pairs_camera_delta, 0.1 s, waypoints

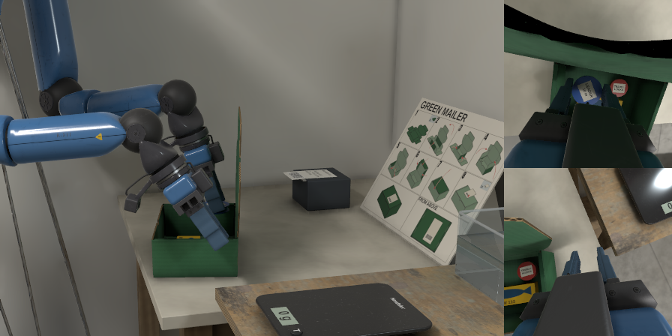R -57 119 1310, 58 81 11, 3 11 -99, 34. L -72 68 1570, 34 91 23, 3 24 -97, 55. Base. Camera 1379, 0 -97 -23

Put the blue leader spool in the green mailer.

R: position x=+0 y=+0 z=+0 rotation rx=+0.2 ry=-0.2 rz=+0.3 | L: position x=+1 y=+39 z=+4 rotation rx=-0.4 ry=+0.2 rz=-0.1 grip=-6 | base forward=+0 left=+0 turn_left=+0.0
